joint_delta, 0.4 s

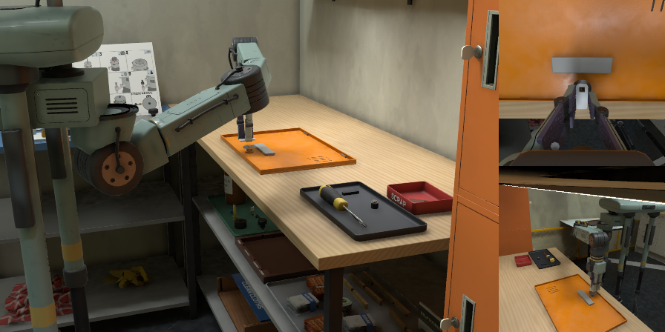R joints -28 106 -91 62 -75 97 -102, 544 550 60, 0 0 -100, 21 -98 0, 19. Torso joints 491. Base. Camera 407 -1175 482, 8 95 -29, 100 -9 -2

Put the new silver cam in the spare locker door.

R502497499509499496506494
